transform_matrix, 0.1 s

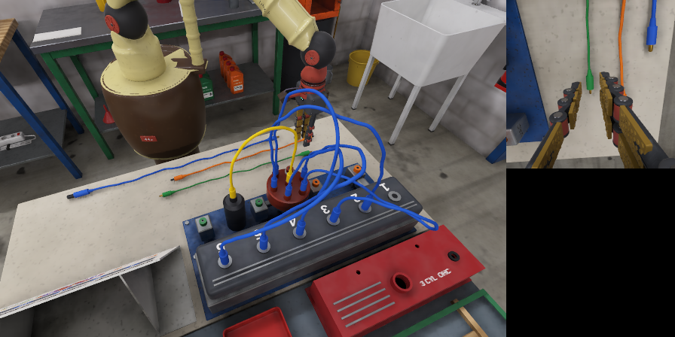R 325 578 84, 0 1 -100, -94 -34 0, 26. Base. Camera 949 444 659, -65 -3 -76, -3 100 -2
matrix: 0.345 -0.939 -0.001 0.325 -0.939 -0.345 0.008 0.578 -0.008 -0.002 -1.000 0.084; gripper: 0.026
base: 0.000 0.000 0.000

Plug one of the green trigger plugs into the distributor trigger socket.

matrix: 0.345 -0.939 -0.003 0.326 -0.939 -0.345 0.007 0.579 -0.008 0.000 -1.000 0.076; gripper: 0.019
